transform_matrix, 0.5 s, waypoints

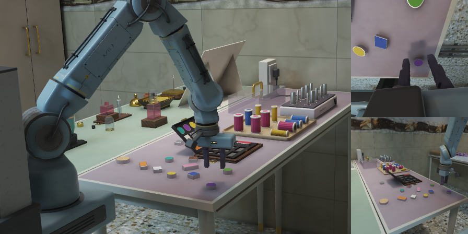R 464 -228 861, 4 1 -100, 22 -98 0, 35. Camera -925 -1009 1375, 82 52 -23, 53 -85 -5
matrix: 0.975 0.220 0.038 0.464 0.220 -0.976 0.006 -0.228 0.039 0.002 -0.999 0.861; gripper: 0.035

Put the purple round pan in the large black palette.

matrix: 0.968 0.250 -0.003 0.424 0.250 -0.968 -0.003 -0.237 -0.003 0.002 -1.000 0.842
